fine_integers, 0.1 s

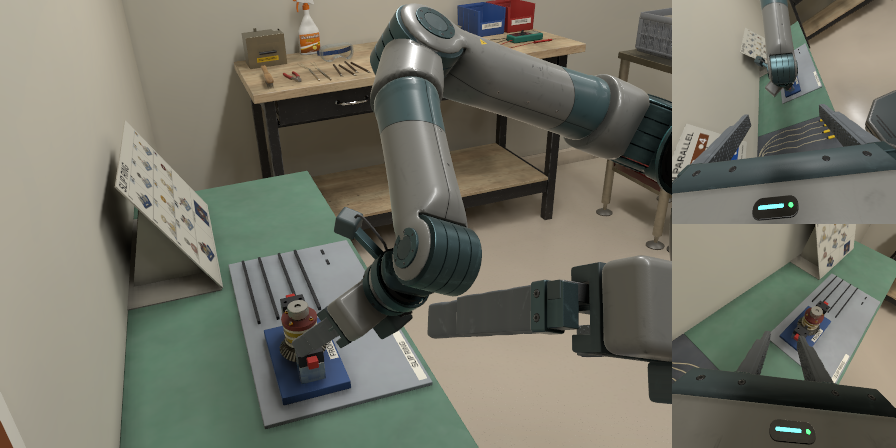R 678 -175 185, 32 -64 -70, -90 -44 0, 50. L 616 146 388, 13 -81 -57, -91 12 -40, 128. Base. Camera 863 439 685, -30 -83 -47, -92 38 -8
67804,-17488,18470,21879,-13569,9156,4996,61602,14649,38846,14270,-20133,11700,12800,0,0,0

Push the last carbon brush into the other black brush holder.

67990,-16373,19293,22729,-12679,9437,4996,61616,14631,38840,14282,-20154,11688,12800,14,-14,0
